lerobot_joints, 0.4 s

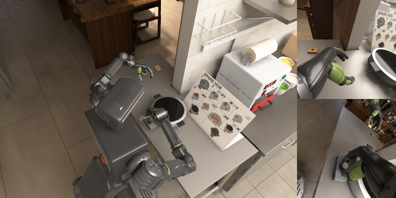R joints 48 2 -74 104 42 -73 14, 313 181 50, -1 2 -100, 26 97 1, 22, tips 15 28 124, 24 65 126, 6 64 125, -11 43 56, -22 41 51. L joints 13 54 16 68 99 -81 -9, 460 472 111, 0 -74 -67, -100 -1 1, 62, tips 15 -8 125, 23 -85 125, 6 -86 125, -10 -40 66, -22 -40 59. Torso joints 458. Base. Camera -133 -484 1205, 35 54 -76, 85 -52 2
{"right_j1.pos": 47.8, "right_j2.pos": 1.7, "right_j3.pos": -74.0, "right_j4.pos": 103.8, "right_j5.pos": 41.9, "right_j6.pos": -72.8, "right_j7.pos": 13.6, "right_grip.pos": 23, "right_thumb_x.pos": 14.9, "right_thumb_y.pos": 27.6, "right_thumb_z.pos": 124.3, "right_index_x.pos": 24.1, "right_index_y.pos": 65.1, "right_index_z.pos": 125.8, "right_middle_x.pos": 6.2, "right_middle_y.pos": 63.7, "right_middle_z.pos": 125.4, "right_ring_x.pos": -10.5, "right_ring_y.pos": 43.2, "right_ring_z.pos": 55.7, "right_little_x.pos": -21.8, "right_little_y.pos": 41.5, "right_little_z.pos": 50.8, "left_j1.pos": 13.4, "left_j2.pos": 53.8, "left_j3.pos": 15.5, "left_j4.pos": 68.5, "left_j5.pos": 98.6, "left_j6.pos": -80.6, "left_j7.pos": -8.7, "left_grip.pos": 65, "left_thumb_x.pos": 14.8, "left_thumb_y.pos": -8.1, "left_thumb_z.pos": 124.5, "left_index_x.pos": 23.3, "left_index_y.pos": -85.1, "left_index_z.pos": 125.3, "left_middle_x.pos": 5.9, "left_middle_y.pos": -85.5, "left_middle_z.pos": 125.1, "left_ring_x.pos": -10.1, "left_ring_y.pos": -39.9, "left_ring_z.pos": 66.3, "left_little_x.pos": -21.7, "left_little_y.pos": -39.5, "left_little_z.pos": 58.9, "t1.pos": 458.0, "forward.pos": 0.0, "left.pos": 0.0, "turn_left.pos": 0.0}

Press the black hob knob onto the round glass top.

{"right_j1.pos": 47.6, "right_j2.pos": 1.8, "right_j3.pos": -74.2, "right_j4.pos": 103.5, "right_j5.pos": 41.8, "right_j6.pos": -72.5, "right_j7.pos": 13.3, "right_grip.pos": 7, "right_thumb_x.pos": 17.1, "right_thumb_y.pos": 42.4, "right_thumb_z.pos": 120.3, "right_index_x.pos": 22.6, "right_index_y.pos": 54.9, "right_index_z.pos": 122.9, "right_middle_x.pos": 6.1, "right_middle_y.pos": 58.6, "right_middle_z.pos": 123.7, "right_ring_x.pos": -10.8, "right_ring_y.pos": 43.6, "right_ring_z.pos": 55.4, "right_little_x.pos": -21.0, "right_little_y.pos": 40.6, "right_little_z.pos": 51.5, "left_j1.pos": 13.5, "left_j2.pos": 53.8, "left_j3.pos": 15.5, "left_j4.pos": 68.4, "left_j5.pos": 98.5, "left_j6.pos": -80.6, "left_j7.pos": -8.7, "left_grip.pos": 65, "left_thumb_x.pos": 14.9, "left_thumb_y.pos": -7.6, "left_thumb_z.pos": 124.5, "left_index_x.pos": 23.3, "left_index_y.pos": -84.9, "left_index_z.pos": 125.3, "left_middle_x.pos": 5.9, "left_middle_y.pos": -85.3, "left_middle_z.pos": 125.0, "left_ring_x.pos": -10.2, "left_ring_y.pos": -40.0, "left_ring_z.pos": 66.2, "left_little_x.pos": -21.0, "left_little_y.pos": -39.6, "left_little_z.pos": 58.5, "t1.pos": 458.0, "forward.pos": 0.0, "left.pos": -0.1, "turn_left.pos": 0.0}
